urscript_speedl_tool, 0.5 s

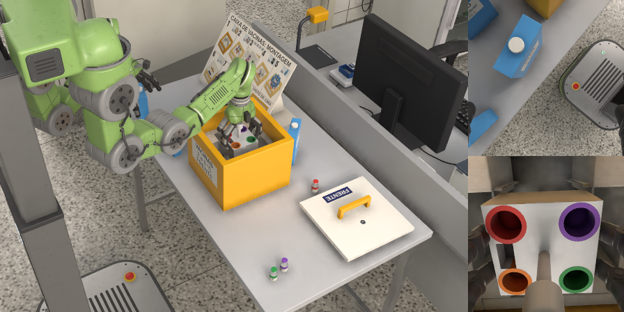R 34 1188 1358, 1 100 3, 88 -2 48, 83, tips 18 -51 147, 18 48 147, -18 48 146, -18 -51 146. L -276 1127 1464, 37 92 -15, -35 -1 -94, 126, tips 18 74 147, 18 -74 147, -18 -74 147, -18 74 147. Base. Camera 1355, 1 68 73, 100 -1 0

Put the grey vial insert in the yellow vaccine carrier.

speedl(in_tool([0.000, -0.001, 0.113, 0.03, -0.02, 0.00]), a=5) # right
rq_move(117) # right
set_thumb([0.000, 0.000, 0.000]) # right
set_index([0.000, 0.000, 0.000]) # right
set_middle([0.000, 0.000, 0.000]) # right
set_ring([0.000, 0.000, 0.000]) # right
speedl(in_tool([0.000, -0.001, 0.000, 0.00, 0.00, 0.00]), a=5) # left
rq_move(0) # left
set_thumb([0.000, 0.000, 0.000]) # left
set_index([0.000, 0.000, 0.000]) # left
set_middle([0.000, 0.000, 0.000]) # left
set_ring([0.000, 0.000, 0.000]) # left
set_base([0.000, 0.000, 0.000])
